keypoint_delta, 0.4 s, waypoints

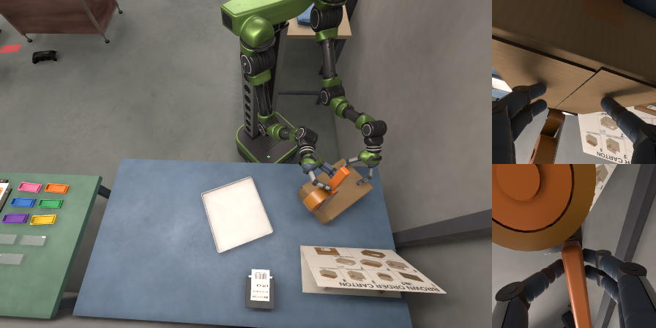R 302 803 281, 55 -2 -83, 82 20 54, 16, tips 0 -17 144, 12 16 147, -12 17 146. L 475 996 392, -52 70 -50, 75 9 -66, 68, tips 0 43 145, 12 -42 147, -12 -42 147. Base. Camera 1910, -2 91 42, 100 3 0

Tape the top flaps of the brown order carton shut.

R546510529516496510489503492t500519491i500485494m500481492 L500510499509504496491498510t500508500i500498500m500500500 B500500500
